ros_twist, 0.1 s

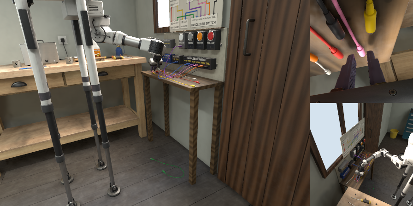R 713 199 788, 4 64 -76, -100 6 0, 20. Base. Camera -113 -1271 1061, 46 82 -33, 86 -50 -5

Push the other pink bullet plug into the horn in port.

twist: {linear: {x: 0.000, y: 0.000, z: -0.039}, angular: {x: 0.00, y: 0.00, z: 0.00}}
gripper: {position: 0.020}
cmd_vel: {linear: {x: 0.000, y: 0.000}, angular: {z: 0.00}}
